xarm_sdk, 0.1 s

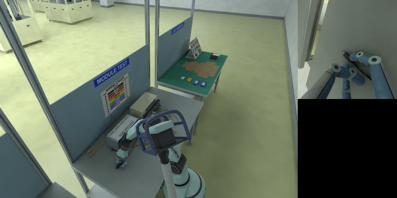R 406 158 21, 5 60 -80, -9 -79 -60, 27, tips 0 28 102, 17 5 142, -18 5 142. Base. Camera -235 744 1350, 40 -69 -61, -87 -49 -1
arm.set_servo_cartesian([405.9, 158.4, 21.4, -143.0, 0.7, -5.7])
arm.set_gripper_position(162)
arm.move_thumb(0.0, 28.4, 101.6)
arm.move_index(17.2, 5.1, 141.7)
arm.move_middle(-17.5, 5.2, 142.5)
base.move(0.0, 0.0, 0.0)

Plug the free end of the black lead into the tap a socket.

arm.set_gripper_position(181)
arm.move_thumb(0.0, 28.3, 101.8)
arm.move_index(17.7, 7.6, 144.6)
arm.move_middle(-18.4, 8.6, 145.3)
base.move(0.0, -0.2, 0.0)
